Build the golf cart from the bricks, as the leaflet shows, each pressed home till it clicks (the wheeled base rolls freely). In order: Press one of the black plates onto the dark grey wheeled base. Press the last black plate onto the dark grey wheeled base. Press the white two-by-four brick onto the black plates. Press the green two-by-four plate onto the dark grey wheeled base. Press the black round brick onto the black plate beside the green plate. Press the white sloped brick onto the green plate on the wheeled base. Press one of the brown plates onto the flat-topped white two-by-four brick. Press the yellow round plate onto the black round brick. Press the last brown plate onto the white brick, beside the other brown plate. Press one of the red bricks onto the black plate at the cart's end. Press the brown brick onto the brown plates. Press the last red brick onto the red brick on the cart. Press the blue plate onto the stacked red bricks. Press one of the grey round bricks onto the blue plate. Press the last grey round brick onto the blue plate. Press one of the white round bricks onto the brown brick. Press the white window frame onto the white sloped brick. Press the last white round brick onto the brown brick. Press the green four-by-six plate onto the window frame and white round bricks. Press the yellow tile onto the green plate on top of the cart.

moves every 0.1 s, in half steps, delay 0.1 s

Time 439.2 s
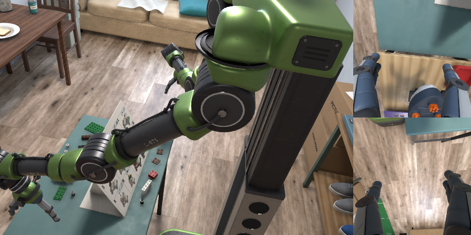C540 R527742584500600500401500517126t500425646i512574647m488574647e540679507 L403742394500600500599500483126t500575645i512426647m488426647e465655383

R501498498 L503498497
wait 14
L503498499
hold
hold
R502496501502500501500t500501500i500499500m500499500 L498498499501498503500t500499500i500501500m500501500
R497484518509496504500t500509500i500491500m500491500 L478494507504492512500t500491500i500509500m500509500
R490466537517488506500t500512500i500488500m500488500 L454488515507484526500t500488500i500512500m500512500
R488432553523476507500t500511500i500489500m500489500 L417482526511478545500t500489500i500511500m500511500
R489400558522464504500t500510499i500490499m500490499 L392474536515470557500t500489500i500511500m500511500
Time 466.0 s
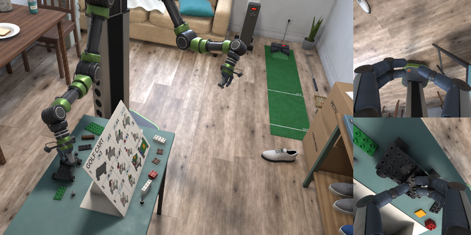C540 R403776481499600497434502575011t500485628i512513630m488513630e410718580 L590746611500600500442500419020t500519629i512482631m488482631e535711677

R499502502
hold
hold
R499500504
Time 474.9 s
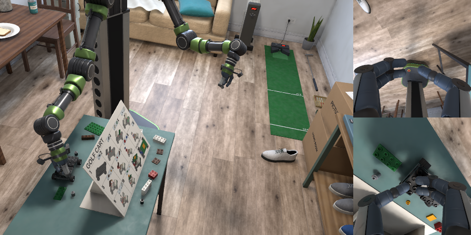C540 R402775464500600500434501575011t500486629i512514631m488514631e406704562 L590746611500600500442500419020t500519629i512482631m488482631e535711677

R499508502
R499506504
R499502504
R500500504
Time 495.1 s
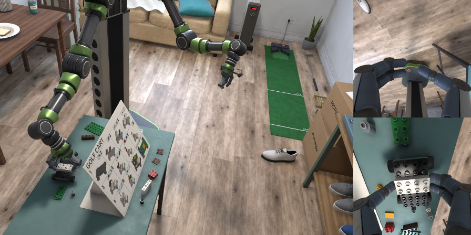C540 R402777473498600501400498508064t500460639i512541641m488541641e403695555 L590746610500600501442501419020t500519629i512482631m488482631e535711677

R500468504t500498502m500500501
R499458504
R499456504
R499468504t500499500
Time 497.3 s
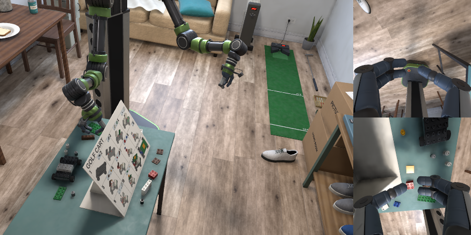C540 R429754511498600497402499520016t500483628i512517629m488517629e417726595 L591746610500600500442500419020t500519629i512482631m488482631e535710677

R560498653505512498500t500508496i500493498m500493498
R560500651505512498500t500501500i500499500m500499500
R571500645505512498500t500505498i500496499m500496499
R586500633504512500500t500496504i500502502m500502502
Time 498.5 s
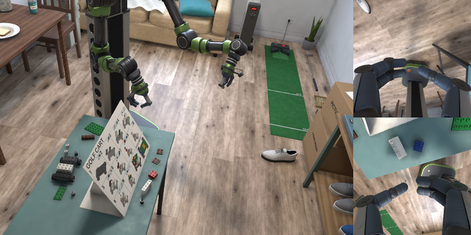C540 R476756564499600500407499537015t500483630i512516630m488516631e413731636 L591746610500600500442500419020t500519629i512482631m488482631e535710677

hold
hold
hold
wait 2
R498500499
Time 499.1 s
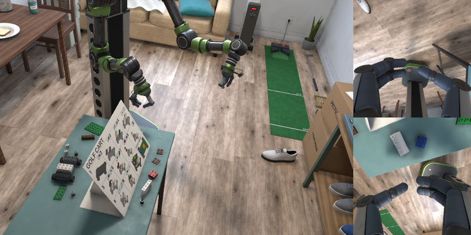C540 R478756565500600500408500538015t500483630i512516630m488516631e413731636 L591746611500600500442500419020t500519629i512482631m488482631e535710677

R499502497 L497498501
hold
hold
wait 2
B505498506
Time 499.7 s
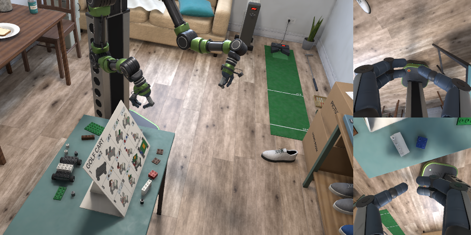C540 R478757564500600500408500538015t500483630i512516630m488516631e413731636 L591746610500600500442500419020t500519629i512482631m488482631e535710677

B516493520
L501500498 B530488536
B541484548
R505504493 B548481555
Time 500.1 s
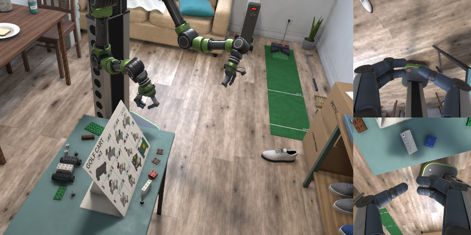C540 R487756562500600499406500533015t500483630i512516630m488516631e419731628 L597745614500600500447500415020t500519629i512482631m488482631e539710676

B549481558
B546482556
L495496507498500499500 B539485547
B528489534
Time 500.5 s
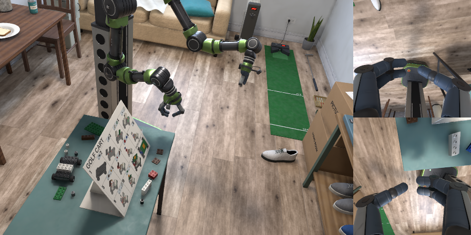C540 R516757552499600500402499519015t500483630i512516630m488516631e440731607 L617746620500600501460501409020t500519629i512482631m488482631e550710674

B515495518
hold
hold
hold
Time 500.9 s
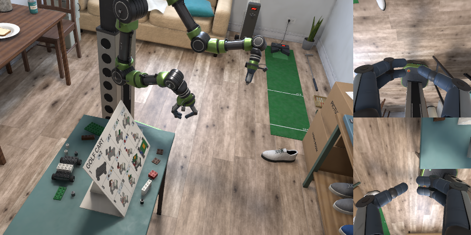C540 R532757550499600500401499510015t500483630i512516630m488516631e449731601 L628746627500600500468500405020t500519629i512482631m488482631e554711675

hold
hold
hold
hold
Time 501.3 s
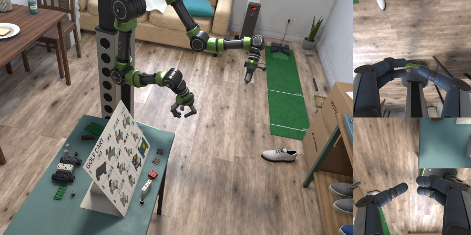C540 R532757551500600500401500510015t500483630i512516630m488516631e449731601 L627746627500600500468500405020t500519629i512482631m488482631e555710675

hold
hold
hold
hold
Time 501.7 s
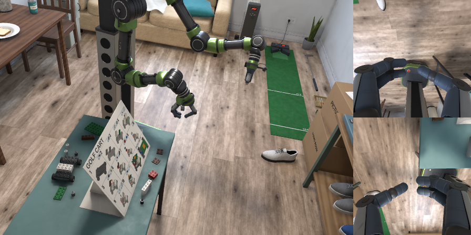C540 R532757551500600500401500510015t500483630i512516630m488516631e449731601 L627746627500600500467500405020t500519629i512482631m488482631e554710675

hold
hold
R497506501e501508498 L497506501e503506499
R497514501e501516498 L497514501e503514499
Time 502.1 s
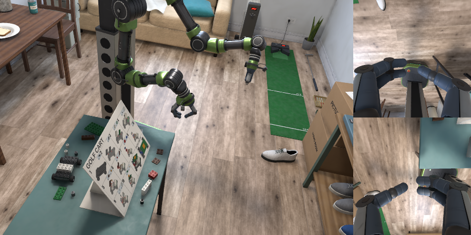C540 R532757551500600500401500510015t500483630i512516630m488516631e449731601 L627746627500600500467500405020t500519629i512482631m488482631e555710675

R497518501e503520499 L497518501e503518499
hold
hold
hold
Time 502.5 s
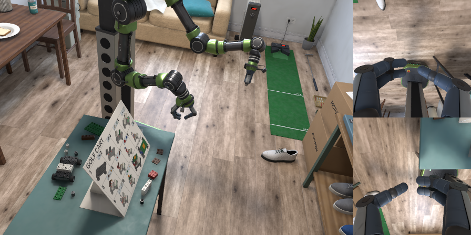C540 R532759551500600500401500510015t500483630i512516630m488516631e449733601 L627748627500600500467500405020t500519629i512482631m488482631e555713675

hold
R503472497499502497500
R509442493496504494500
R518400486495508490500
R522372481494510487500
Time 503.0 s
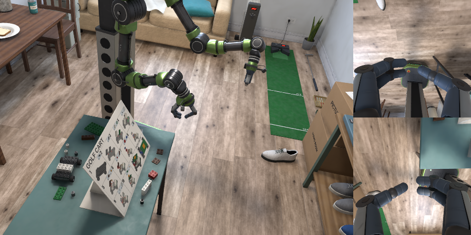C540 R532755550501600499401501511015t500483630i512516630m488516631e450734600 L627748627500600500467500405020t500519629i512482631m488482631e555713675

R521354474493512485500
R514352463491512484500
R496366437492512488500
R479388409493514491500
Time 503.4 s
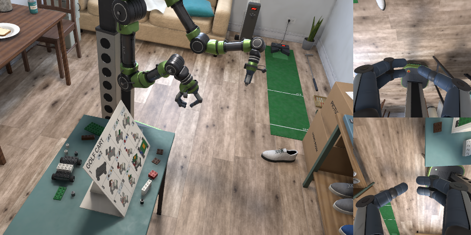C540 R536732546510599495402510517015t500483630i512516630m488516631e461734592 L627748627500600500467500405020t500519629i512482631m488482631e554713675

R459424382493514495500
R444456365493514497500
R432478359491514496500
R422488361490514498500
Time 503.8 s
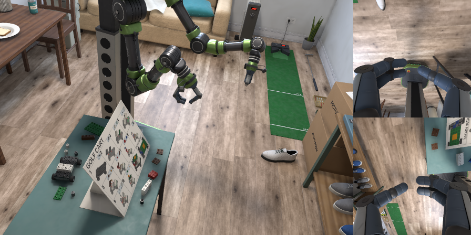C540 R531717527513599490404515525015t500483630i512516630m488516631e471732579 L627748627500600500467500405020t500519629i512482631m488482631e554713675

R410492372490516498500
R397492382489516500500
R382492400487516501500
R367494416486516503500
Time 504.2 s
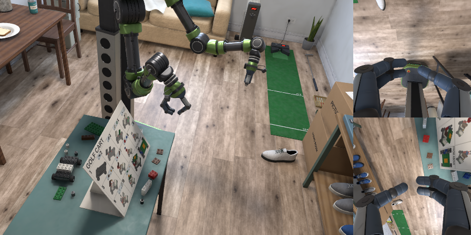C540 R517716504513598484407518532015t500483630i512516630m488516631e469730570 L627748627500600500467500405020t500519629i512482631m488482631e554713675

R357494431486516503500
R351494441487516506500
R348496451489516507500
R348498455490516509500
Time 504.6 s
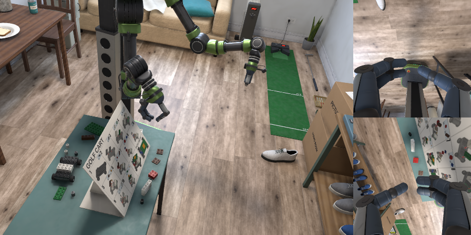C540 R493715491510596475410520539015t500483630i512516630m488516631e462730567 L627748627500600500467500405020t500519629i512482631m488482631e554713675

R347498459492516510500
R346500461494516511500
R344500465496514509500
R343502468498514510500
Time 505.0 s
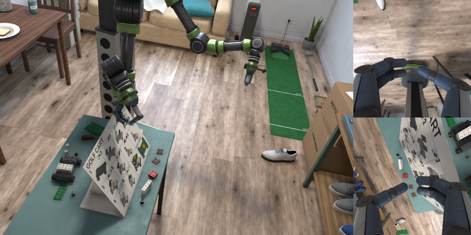C540 R467715483503595470413518546015t500483630i512516630m488516631e455729564 L627748627500600500467500405020t500519629i512482631m488482631e555713675

R342500472498516510500
R343502475500516511500
R342502477501516509500
R343502475503516508500
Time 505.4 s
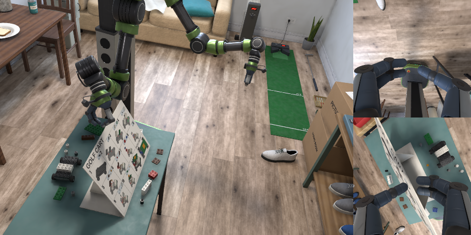C540 R440715477496595469417514554015t500483630i512516630m488516631e446727560 L627748627500600500467500405020t500519629i512482631m488482631e555713675

R344502465503516508500
R355502449502514505500
R381502419504514501500
R415504386506514496500
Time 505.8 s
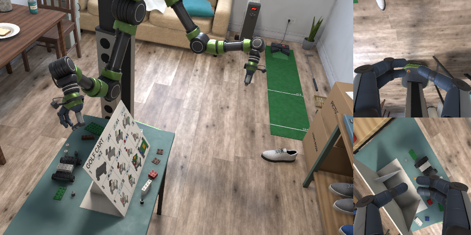C540 R416716472490595472421510560015t500483630i512516630m488516631e435722554 L627748627500600500467500405020t500519629i512482631m488482631e555713675

R459516365512516490500
R492536362518516486500
R514576396525514484500
R521612439527514485500
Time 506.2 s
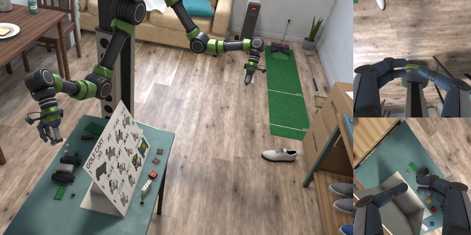C540 R402719450493598480428509569015t500483630i512516630m488516631e428710539 L627748626500600500467500405020t500519629i512482631m488482631e555713675

R520640486524512488500 L499498504
R516650515521510491500
R511658521515508495500
R504658517509508499500
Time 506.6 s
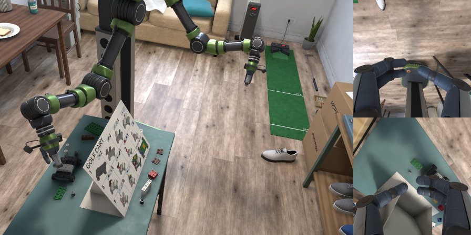C540 R405741444500600496434503575015t500483630i512516630m488516631e429707535 L627748626500600500467500405020t500519629i512482631m488482631e555713675

R499654508504508501500
R494642504501508503500
R496618500
R496590500
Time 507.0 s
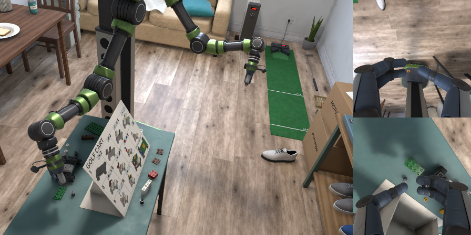C540 R405767446501600501437500578015t500483630i512516630m488516631e430710537 L627748627500600500467500405020t500519629i512482631m488482631e555713675

R497556501
R499528502497500501500
R501512503
hold
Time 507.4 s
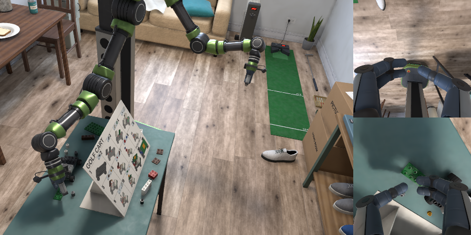C540 R405780445500600501438500578015t500483630i512516630m488516631e430708536 L627748627500600500467500405020t500519629i512482631m488482631e555713675

hold
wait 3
R499496504
hold
hold
